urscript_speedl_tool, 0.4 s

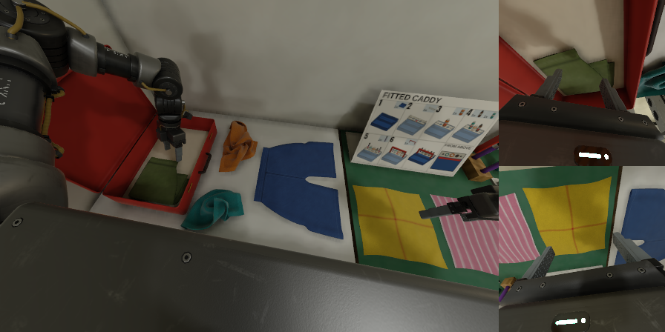R 520 444 123, -9 99 9, -100 -9 4, 110. L -301 534 396, -24 94 -25, 72 0 -69, 71. Base. Head 10 58. Camera 1442, 0 85 53, 100 0 0

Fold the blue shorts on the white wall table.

speedl(in_tool([-0.045, 0.007, 0.095, -0.24, -0.29, -0.56]), a=5) # right
rq_move(0) # right
speedl(in_tool([0.000, 0.000, 0.000, 0.00, 0.00, 0.00]), a=5) # left
rq_move(90) # left
set_base([0.000, 0.000, 0.000])
set_head([0.00, 0.00])
